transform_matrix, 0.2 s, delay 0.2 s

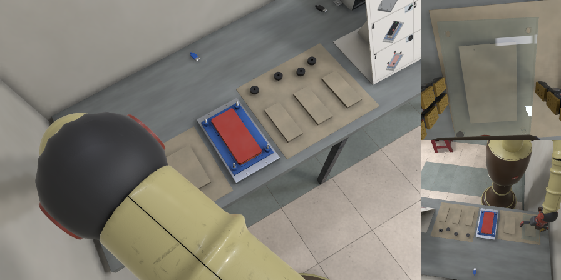R 643 -68 16, -1 0 -100, -49 -87 0, 132. Base. Camera 236 -27 900, 33 -29 -90, -82 -55 -13
matrix: 0.873 -0.487 -0.008 0.643 -0.487 -0.874 0.004 -0.068 -0.008 0.001 -1.000 0.016; gripper: 0.132
base: 0.000 0.000 0.000

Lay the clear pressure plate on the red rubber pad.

matrix: 0.874 -0.486 -0.005 0.644 -0.486 -0.874 0.003 -0.069 -0.006 0.000 -1.000 0.012; gripper: 0.117
